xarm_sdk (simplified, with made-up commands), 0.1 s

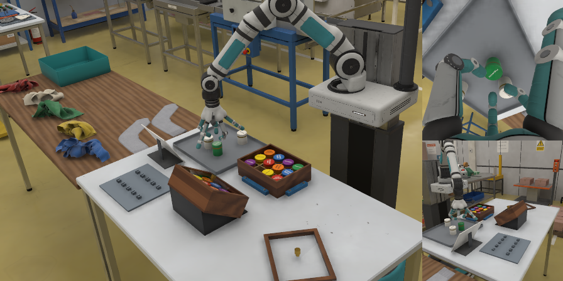R 466 -351 86, 0 1 -100, -12 -99 -1, 46, tips 0 -31 133, 113 -36 129, 18 25 133, -18 25 133, -112 -36 130. Base. Camera 1601 1039 1044, -55 -69 -48, -74 66 -10
arm.set_servo_cartesian([466.3, -350.9, 86.3, -179.7, 0.2, -7.0])
arm.set_gripper_position(248)
arm.move_thumb(0.0, -31.1, 132.9)
arm.move_index(113.0, -36.3, 129.1)
arm.move_middle(17.9, 25.1, 133.0)
arm.move_ring(-18.2, 25.4, 133.0)
arm.move_little(-111.6, -36.2, 130.4)
base.move(0.0, 0.0, 0.0)

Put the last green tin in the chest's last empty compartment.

arm.set_servo_cartesian([466.3, -351.1, 81.3, -179.7, 0.2, -7.0])
arm.set_gripper_position(250)
arm.move_thumb(0.0, -31.8, 132.7)
arm.move_index(113.1, -36.2, 129.3)
arm.move_middle(17.7, 24.7, 132.9)
arm.move_ring(-17.6, 24.8, 132.8)
arm.move_little(-113.7, -37.0, 128.2)
base.move(-0.1, 0.1, 0.0)
